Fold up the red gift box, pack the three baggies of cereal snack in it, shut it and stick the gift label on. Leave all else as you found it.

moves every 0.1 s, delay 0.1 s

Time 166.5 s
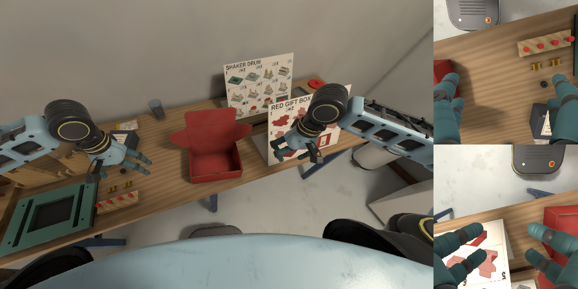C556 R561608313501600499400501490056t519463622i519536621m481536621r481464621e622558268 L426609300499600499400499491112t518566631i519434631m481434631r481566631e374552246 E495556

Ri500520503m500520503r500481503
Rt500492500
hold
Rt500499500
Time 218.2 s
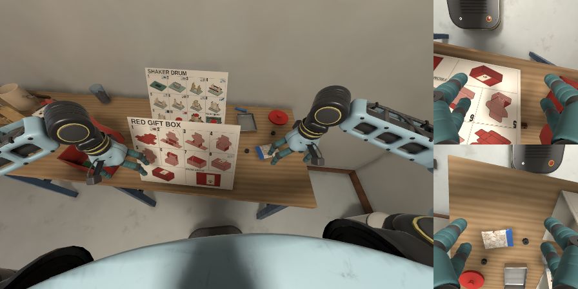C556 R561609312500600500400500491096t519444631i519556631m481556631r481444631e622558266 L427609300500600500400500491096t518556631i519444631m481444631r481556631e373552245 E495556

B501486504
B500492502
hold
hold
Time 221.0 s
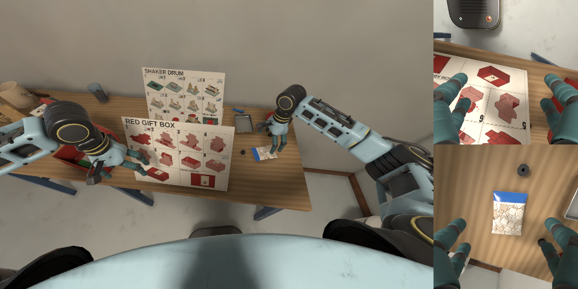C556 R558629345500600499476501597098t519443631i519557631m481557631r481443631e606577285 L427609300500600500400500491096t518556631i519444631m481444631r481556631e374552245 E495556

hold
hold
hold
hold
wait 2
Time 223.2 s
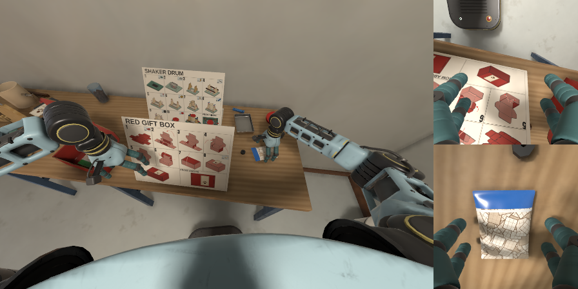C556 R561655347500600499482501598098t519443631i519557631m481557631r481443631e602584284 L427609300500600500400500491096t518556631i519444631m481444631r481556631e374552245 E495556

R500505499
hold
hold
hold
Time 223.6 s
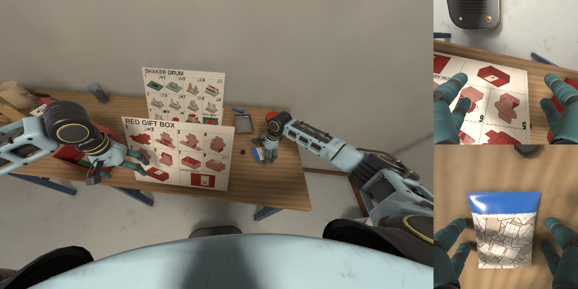C556 R561659347500600500482500598098t519443631i519557631m481557631r481443631e601585284 L427609300500600500400500491096t518556631i519444631m481444631r481556631e374552245 E495556

Rt500506500i500495500m500495500r500504500
hold
Rt500506500i500495500m500495500r500504500
Rt500506500i500495500m500495500r500504500
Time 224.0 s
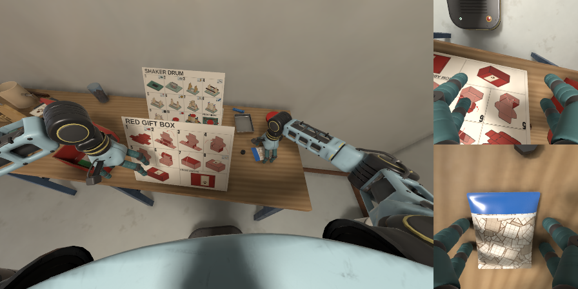C556 R561659347500600500482500598089t519448631i519553631m481553631r481446631e601585284 L427609300500600500400500491096t518556631i519444631m481444631r481556631e374552245 E495556

Rt500506500i500495500m500495500r500504500
Rt500506500i500495500m500495500r500505500
Rt500506500i500495500m500495500r500505500
Rt500501500i500499500m500495500r500505500
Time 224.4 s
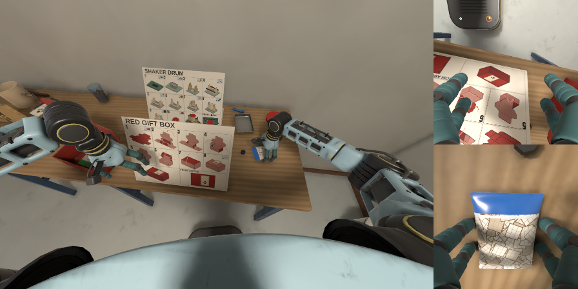C556 R561659347500600500482500598079t519454631i519549631m481548631r481451631e601585284 L427609300500600500400500491096t518556631i519444631m481444631r481556631e374552245 E495556

Rm500499500r500505500
Rt500503500i500497500m500497500r500502500
Rt500507501i500491501m500492501r500506501
Rt500509500i500487500m500487500r500510500
hold
Rm500489500
hold
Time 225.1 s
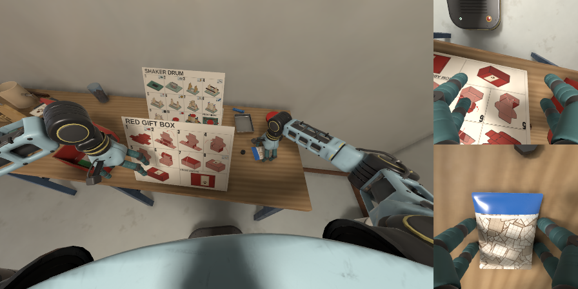C556 R561659347500600500482500598074t519456631i519547631m481546631r481455631e601585284 L427609300500600500400500491096t518556631i519444631m481444631r481556631e374552245 E495556

hold
R500489499
R500477499
R501461499
R501449498
R500440495500495500500
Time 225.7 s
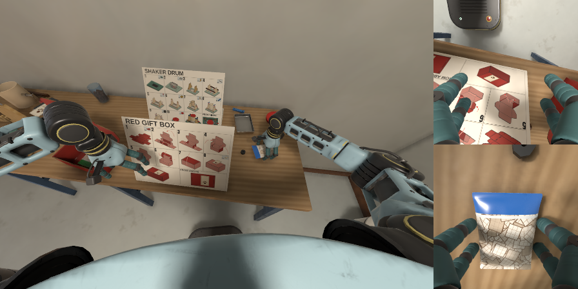C556 R561653347500600500482500598074t519456631i519546631m481546631r481455631e603583284 L427609300500600500400500491096t518556631i519444631m481444631r481556631e374552245 E495556

R501437490500488500500
R500444482499479500500
R500454476499472500500
R500465472499466500500
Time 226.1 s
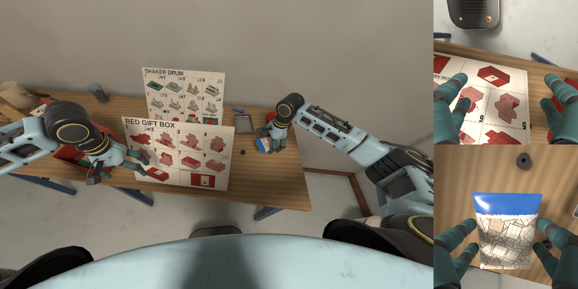C556 R561634344500600501472499596074t519456631i519546631m481546631r481455631e607577283 L427609300500600500400500491096t518556631i519444631m481444631r481556631e374552245 E495556

R500472471499464500500
R500477470499463500500
R501479470499463500500
R500479470500463500500
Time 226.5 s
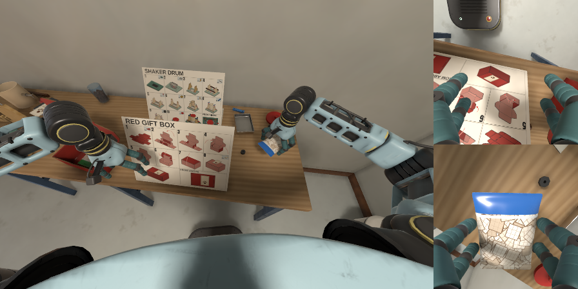C556 R561624336500600500439500579074t519456631i519546631m481546631r481455631e613572279 L427609300500600500400500491096t518556631i519444631m481444631r481556631e374552245 E495556

R500479469500463500500
R500479469500462500500
R500480469499462500500
R500480470499463500500
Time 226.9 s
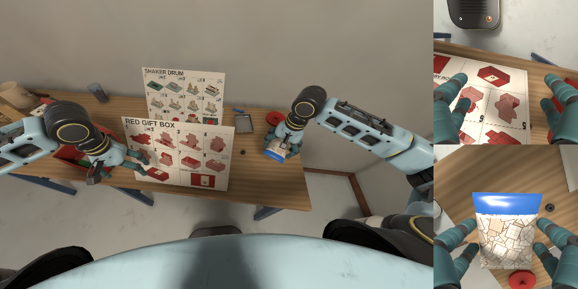C556 R561618327500600501413499548074t519456631i519546631m481546631r481455631e617567274 L427609300500600500400500491096t518556631i519444631m481444631r481556631e374552245 E495556

R500480470499463500500
R500481472499465500500
R500483474499469500500
R500488482499478500500
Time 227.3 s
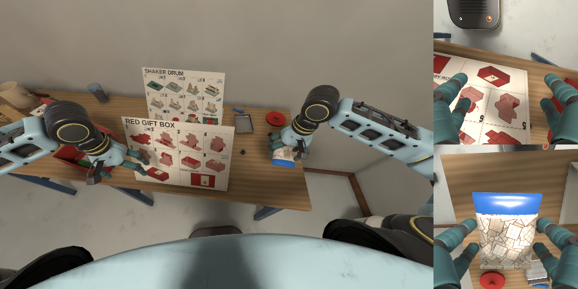C556 R561612317500600501401500510074t519456631i519546631m481546631r481455631e621562270 L427609300500600500400500491096t518556631i519444631m481444631r481556631e374552245 E495556

hold
R500497495
hold
hold
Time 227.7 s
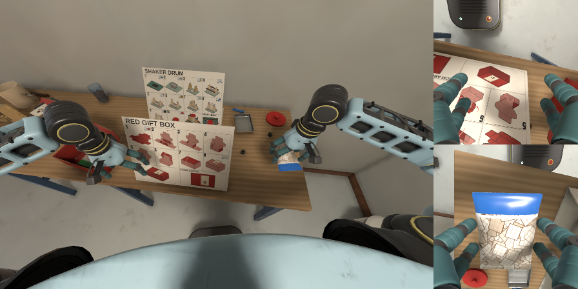C556 R561609313500600500400500491074t519456631i519546631m481546631r481455631e622560268 L427609300500600500400500491096t518556631i519444631m481444631r481556631e374552245 E495556

hold
hold
B500503499
B499508497
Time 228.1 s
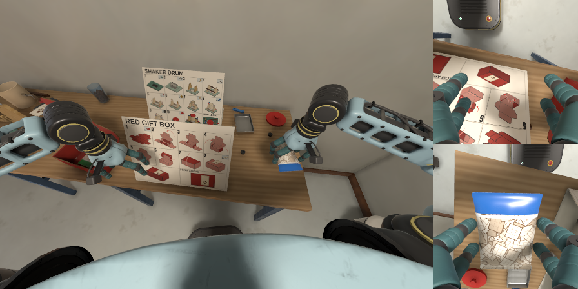C556 R561609313500600500400500491074t519456631i519546631m481546631r481455631e622560268 L427609300500600500400500491096t518556631i519444631m481444631r481556631e374552245 E495556

B499513496
B498519494
B498524492
B498529490
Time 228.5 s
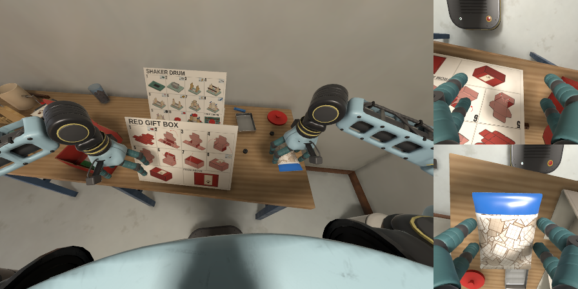C556 R560609313499600500400499491074t519456631i519546631m481546631r481455631e622560268 L427609300500600500400500491096t518556631i519444631m481444631r481556631e374552245 E495556

B497534489
B497539487
B497543486
B497547485
